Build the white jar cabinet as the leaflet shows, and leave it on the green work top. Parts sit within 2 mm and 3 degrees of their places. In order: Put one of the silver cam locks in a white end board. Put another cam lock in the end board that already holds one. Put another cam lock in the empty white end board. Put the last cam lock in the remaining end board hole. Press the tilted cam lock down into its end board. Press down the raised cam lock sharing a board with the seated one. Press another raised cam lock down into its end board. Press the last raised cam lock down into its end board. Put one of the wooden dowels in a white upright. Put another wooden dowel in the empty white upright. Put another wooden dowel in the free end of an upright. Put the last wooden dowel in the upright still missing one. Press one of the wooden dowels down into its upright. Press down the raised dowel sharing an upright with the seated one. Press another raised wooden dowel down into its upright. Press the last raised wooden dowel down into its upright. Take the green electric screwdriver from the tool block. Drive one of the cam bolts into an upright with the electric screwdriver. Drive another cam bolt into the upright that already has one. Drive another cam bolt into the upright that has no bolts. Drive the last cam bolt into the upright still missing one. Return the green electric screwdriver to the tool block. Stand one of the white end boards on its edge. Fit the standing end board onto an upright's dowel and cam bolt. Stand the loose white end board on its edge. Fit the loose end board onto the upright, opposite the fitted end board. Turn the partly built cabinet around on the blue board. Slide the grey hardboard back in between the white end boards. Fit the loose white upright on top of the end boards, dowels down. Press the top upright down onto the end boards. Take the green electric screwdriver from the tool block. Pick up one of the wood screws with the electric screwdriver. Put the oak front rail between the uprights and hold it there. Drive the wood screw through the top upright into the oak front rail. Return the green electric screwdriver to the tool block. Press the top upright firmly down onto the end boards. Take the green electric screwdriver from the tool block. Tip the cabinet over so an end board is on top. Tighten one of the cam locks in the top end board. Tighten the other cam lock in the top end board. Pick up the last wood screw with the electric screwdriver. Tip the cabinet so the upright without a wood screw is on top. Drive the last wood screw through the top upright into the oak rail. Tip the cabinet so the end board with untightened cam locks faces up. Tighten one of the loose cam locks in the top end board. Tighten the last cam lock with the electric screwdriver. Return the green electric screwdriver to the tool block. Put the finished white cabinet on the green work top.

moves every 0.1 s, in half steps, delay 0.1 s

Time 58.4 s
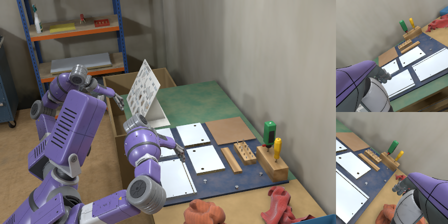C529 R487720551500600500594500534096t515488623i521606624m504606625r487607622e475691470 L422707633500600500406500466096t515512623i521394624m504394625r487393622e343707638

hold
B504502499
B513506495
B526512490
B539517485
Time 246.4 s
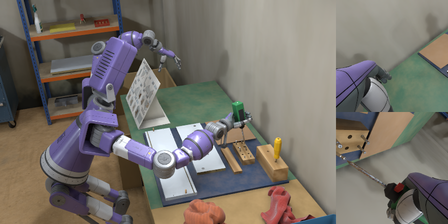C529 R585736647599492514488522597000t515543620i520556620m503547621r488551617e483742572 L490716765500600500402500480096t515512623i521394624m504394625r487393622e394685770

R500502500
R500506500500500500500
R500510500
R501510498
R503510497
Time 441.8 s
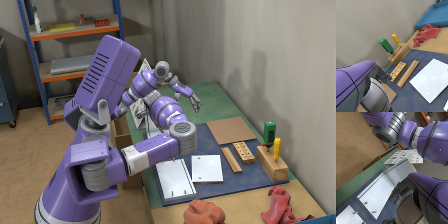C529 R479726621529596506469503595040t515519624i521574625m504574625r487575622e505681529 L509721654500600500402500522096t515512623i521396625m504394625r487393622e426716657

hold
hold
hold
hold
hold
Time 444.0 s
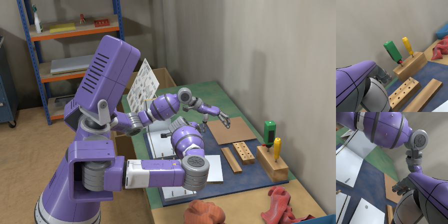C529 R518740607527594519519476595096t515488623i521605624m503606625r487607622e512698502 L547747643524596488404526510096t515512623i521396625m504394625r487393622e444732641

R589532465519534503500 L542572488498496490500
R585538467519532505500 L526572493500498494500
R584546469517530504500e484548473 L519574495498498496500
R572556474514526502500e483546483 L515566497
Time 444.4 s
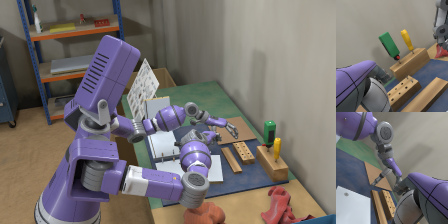C529 R536747601529593525541465584096t515488623i521605624m503606625r487607622e510709493 L555762641530594486405531507096t515512623i521396625m504394625r487393622e448737634

R555564478512520502500 L511556496
R537572484507514501500 L504534498
R526570491506508500500
R515566494503504500500
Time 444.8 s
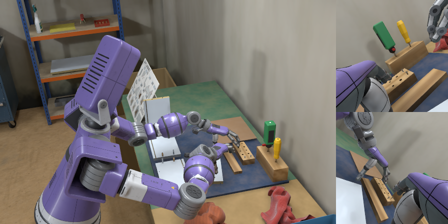C529 R547760597531591527552460575096t515488623i521605624m503606625r487607622e506719491 L557771640531594486406532506096t515512623i521396625m504394625r487393622e449739631

R510556498
R504532498500502500500
hold
hold
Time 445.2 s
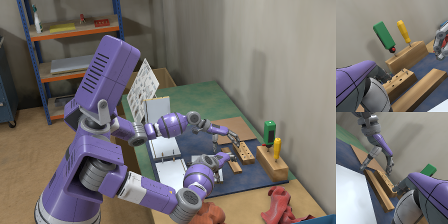C529 R549770596531591527554459574096t515488623i521605624m503606625r487607622e503725492 L557771640531594486406532506096t515512623i521396625m504394625r487393622e449739631

hold
hold
R500498503
hold
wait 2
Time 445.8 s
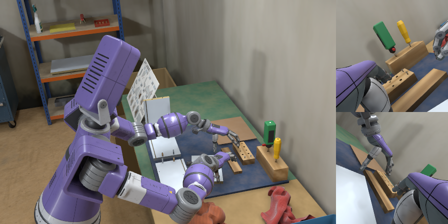C529 R549770596531591527554459574096t515488623i521605624m503606625r487607622e503725492 L557771640531594486406532506096t515512623i521396625m504394625r487393622e449739631

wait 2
R503512500 L500514500
R503526500 L503526500
R502530501 L501530498500498500500
R500520503 L501520496
R501512508e499500510 L499512492
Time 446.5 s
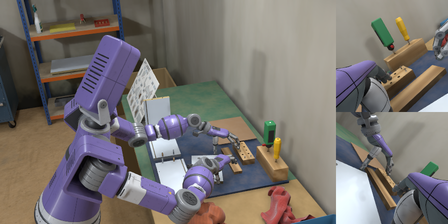C529 R549774596531591527554459574096t515488623i521605624m503606625r487607622e501727493 L557775640531594486406532506096t515512623i521396625m504394625r487393622e449740629

R500504516e500496516 L500504487
R501500517e499498517 L500502484
R500496516501500498500e498500514 L499498483500500497500
R501480511501500493500t502503501 L502478486499500492500t504499501
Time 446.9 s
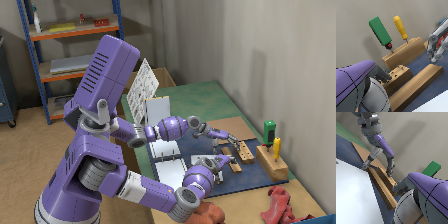C529 R550775598531591527554459574096t513485622i521605624m503606625r487607622e501727496 L557776638531594487406532506096t512513623i521396625m504394625r487393622e449741628

R502462507500500487500t504506503 L505454491499500486500t507499501
R502458504500500487500 L504436495498500480500t510499501
R500466503500500487500t506511504 L497432497498500477500t511499502
R496456505501500483500t506512505 L486428498498498475500t512499501
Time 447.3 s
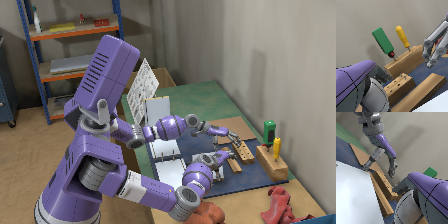C529 R550770599537589527551456574096t511481620i521605624m503606625r487607622e502726496 L558768637540591487409541507096t509512622i521396625m504394625r487393622e446742629

R489442507501500477500t507512505 L474428497496498473500t513499501
R476434506501500474500t507512505e502498491 L459434496496498473500
R464436506501500474500t508514505e501500493 L446442496496500473500t514498502
R450444507501500474500t509514505e495508496 L439452495496500473500t515497502e427524496
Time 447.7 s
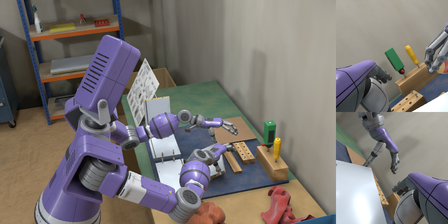C529 R549759599550583526544450575096t512483621i521605624m503606625r487607622e502726494 L554754638556582487418557506096t510513622i521396625m504394625r487393622e437744631

R441452508502500476500t509515505e490516499 L436460496496500473500t516497502e427522491
R437462507502500476500t510514505e486520504 L441474495496500473500t517496502
R437470507502500476500t511515505e485520508 L445482493495500472500t518496502
R443480509501500474500 L448488493493498468500
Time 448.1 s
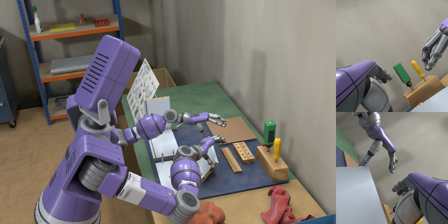C529 R540750599562574526535444575096t512485622i521605624m503606625r487607622e501728493 L543746638569571486429570507096t510514622i521396625m504394625r487393622e422748631

R447488510500500472500t511516505 L450490494494498466500t518496502
R447492510501500467500t512517505 L449494496494498466500
R448492509503500469500 L448494493494500466500t519495502
R448496509503500469500t513518505 L447498492493500465500
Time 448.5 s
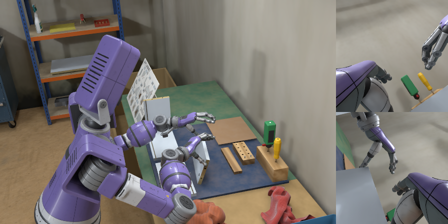C529 R529746600577558525521439576096t512485622i521605624m503606625r487607622e497733494 L531742639584552486449586506096t511513622i521396625m504394625r487393622e413754622

R447498510503500466500e481524516 L448500493493500465500t520495502
R447502510503500466500t513519505e482520519 L455502494493500471500e493520440
R448502509503498469500 L465500492494500476500t520496501e488510464
R455502509503498474500t514520505 L481500492496500486500t521497501e491504479
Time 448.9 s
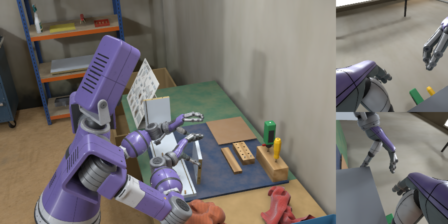C529 R520745600589538524506436577096t513485622i521605624m503606625r487607622e494737496 L521741639594531485470595506096t512511623i521396625m504394625r487393622e411760607

R464502509504498480500 Lt522497501
R477498509503498487500t514521505 Lt522497500
hold
Rt514522505
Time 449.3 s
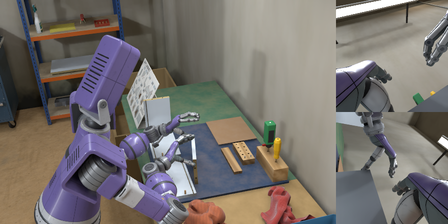C529 R513745600594525525496436577096t514485622i521605624m503606625r487607622e491740497 L518741639596525486476597506096t513511623i521396625m504394625r487393622e410760605

Lt523497500
Rt514523505
Lt524498499
Rt514523505 Lt525498499
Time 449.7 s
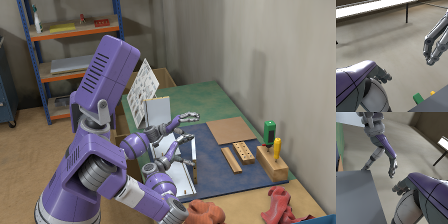C529 R513745600594524524496437577096t515485622i521605624m503606625r487607622e491740497 L518741639596525486476597507096t513511623i521396625m504394625r487393622e410760606

Rt514523505
Rt514524505 Lt523497500
Lt522497500
Rt514525505 Lt523497500
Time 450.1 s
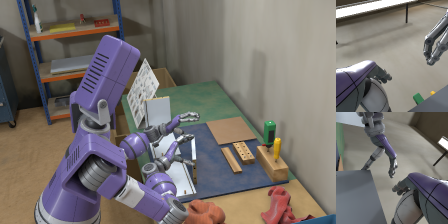C529 R513745600594524524496437577096t515486622i521605624m503606625r487607622e491740497 L518740639596525486476597507096t514512623i521396625m504394625r487393622e410760606

R496498507 L501500490t521497500
R497498497 L503500497
R496496489t514525505 L503500505
R497496485t512523504 L502500510t519498500
R497490482 L501498514t517498500
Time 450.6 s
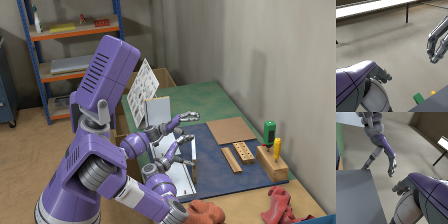C529 R513745598594524525496437577096t519491624i521605624m503606625r487607622e491740495 L518740641596525486476597506096t517512623i521396625m504394625r487393622e411760606

R497472482t506515502 L501488517
R499454483t502510502 L501478517t510498500
R499444489t499505501e517482496 L500466513496500499500t507498500
R498446496t496499500e516482503 L499464507t503498500
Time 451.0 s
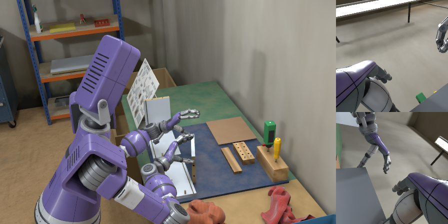C529 R512741594594524526496436576087t526504627i521605624m503606625r487607622e492739491 L519738644596525485476597505096t529512623i521396625m504394625r487393622e412759609

R500466500t493489498e509490505 L500476503t494500501
Rt492484496e502498501 Lt487501501
Rt493486496 Lt485502500
Lt489501500
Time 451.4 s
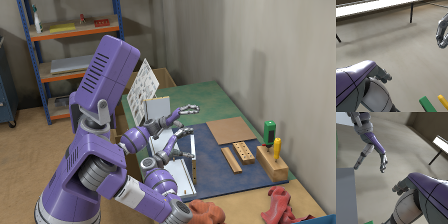C529 R512733594594524526496435576094t519496626i521605624m503606625r487607622e494737492 L519734645596524484476597504096t527511624i521396625m504394625r487393622e412759611

Rt498496499 B499501500
B497505500
Rt500499500 Lt499501500 B492512500
B487521500
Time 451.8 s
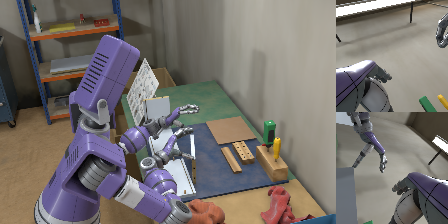C529 R512733594594524526496435576096t515488623i521605624m503606625r487607622e494737492 L518734645596524484476597504096t516512623i521396625m504394625r487393622e411759612

B483527500
B480531500
B479533500
B479533500
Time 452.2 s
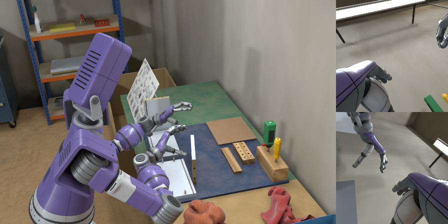C529 R503733603594524526496435576096t515488623i521605624m503606625r487607622e485737501 L509734654596524484476597503096t515513623i521396625m504394625r487393622e403759620

B480531500
L500500500 B482527500
B487520500
B492513500
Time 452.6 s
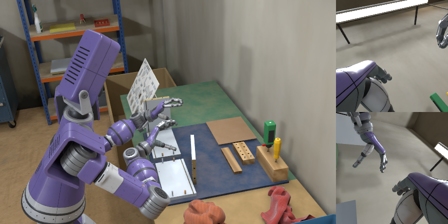C529 R492733614594524526496435576096t515488623i521605624m503606625r487607622e474737512 L498734666596524484476597503096t515513623i521396625m504394625r487393622e392759631

B497505500
hold
hold
hold
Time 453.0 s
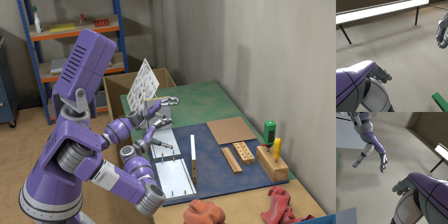C529 R489733617594524526496435576096t515488623i521605624m503606625r487607622e471737515 L496734668596524484476597503096t515513623i521396625m504394625r487393622e389759634

hold
hold
hold
hold
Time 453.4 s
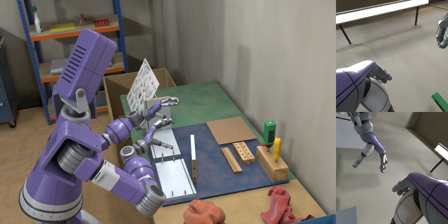C529 R489733617594524526496435576096t515488623i521605624m503606625r487607622e471737514 L496734668596524484476597503096t515513623i521396625m504394625r487393622e389759634

R505502494506502508500t500505501i500494501m501494500r500494500
R510504488511502517500t500511501i500489501m501489500r500489500
R514506480516504527500t500511501i500489501m500488500r500489500
R517506477518506531500t500513500i500493499m500488500r500489500
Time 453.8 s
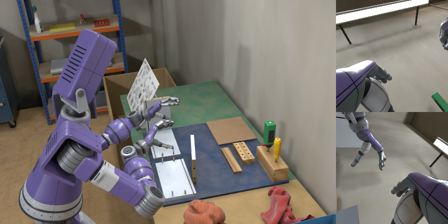C529 R490734616592528526500432573092t515493624i521599626m504601625r487601622e471737513 L496734668596524484476597503096t515513623i521396625m504394625r487393622e389759634

R518506476520506532500t500512500i500492499m500488500r500489500
R519508474520506532500t500512500i500491500m500488500r500489500e494506476
R519508474521506531500t500513500i500489500m500488500r500489500e494504476
R521508476521506534500t499500500i500493500m500498500r500494500e491504477
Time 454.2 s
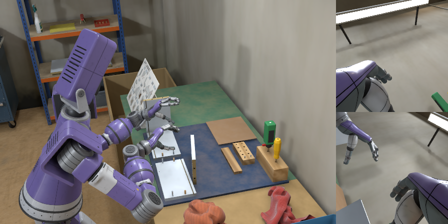C529 R494736610584547528522424561060t515510624i521586626m504584625r487585622e469739509 L496734668596524484476597503096t515513623i521396625m504394625r487393622e389759634

R521508476521506534500t501512499i500494499m500497499r500495500e491504477
R521508476521506534500t500499500i500498500m500497500
R519508474521506531500t500503500i500496500m500495500r500496500
R519508474521506531500t500511498i500492499m500496499
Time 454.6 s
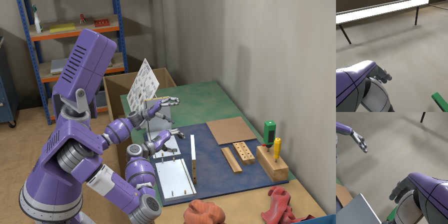C529 R498738606573560532541423550047t515517624i521579625m504580625r487580622e467740504 L496734668596524484476597503096t515513623i521396625m504394625r487393622e389759634

R519510474520506532500t502530493i500482497m500492498
R521508476521506534500t500503500i500498500m500498500
R522508474520506532500t500490502i500506501m500501501e498496472
R520510473520506532500e499494470
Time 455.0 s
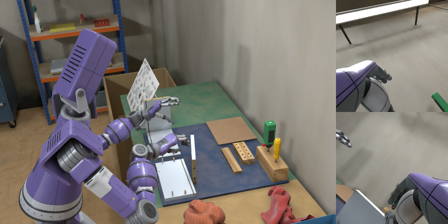C529 R502741600557571541562430534024t516531622i521568624m504573624r487577622e465741498 L496734668596524484476597503096t515513623i521396625m504394625r487393622e389759634

R520510473521506531500
R521510476521506531500m500501500
R522510474521504534500
R520510473520504532500
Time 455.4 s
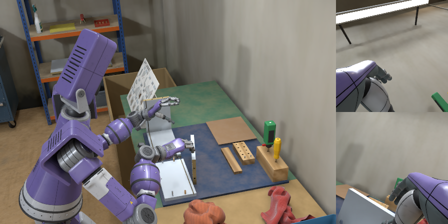C529 R505743595542576550579442522043t515518625i521576625m504576625r487577622e464740492 L496733668596524484476597504096t515513623i521396625m504394625r487393622e389759634

R520510473520506532500
R522510474520506532500
R521512476520506532500e496486471
R520512473520506532500
